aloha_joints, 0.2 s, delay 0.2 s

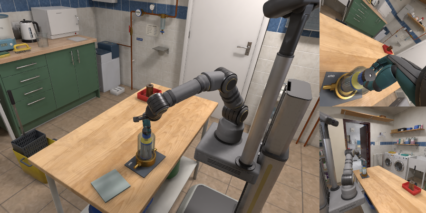R joints -69 31 -9 73 -30 88 111, 355 358 1010, 0 1 -100, 70 -71 -1, 31, tips 12 17 104, 18 61 105, 3 61 105. Torso joints 509. Base. Camera -34 975 1558, 41 -76 -50, -86 -50 6
[-1.206, 0.537, -0.154, 1.272, -0.530, 1.540, 1.932, 0.39, 0.012, 0.017, 0.104, 0.018, 0.061, 0.105, 0.003, 0.061, 0.105, 0.509, 0.000, 0.000, 0.000]

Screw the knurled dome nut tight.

[-1.157, 0.794, -0.205, 0.869, -0.351, 1.912, 2.225, 0.20, 0.014, 0.030, 0.102, 0.017, 0.052, 0.103, 0.004, 0.056, 0.104, 0.509, 0.000, 0.000, 0.000]
